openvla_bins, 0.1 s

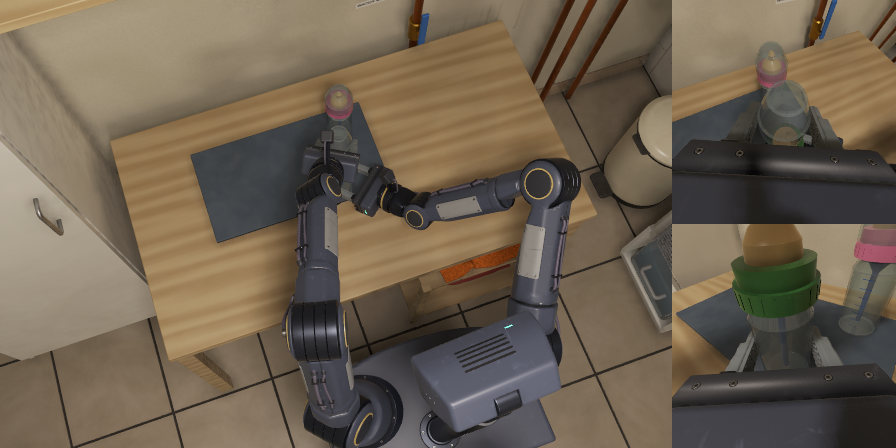R 8 -113 1727, -83 -38 42, 51 -82 27, 59. L 5 -175 1581, 17 -54 82, 98 19 -8, 59. Base. Camera 1659, -1 -33 -95

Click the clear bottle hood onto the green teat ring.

128 128 128 128 128 128 113 129 132 137 127 128 127 115 128 128 128
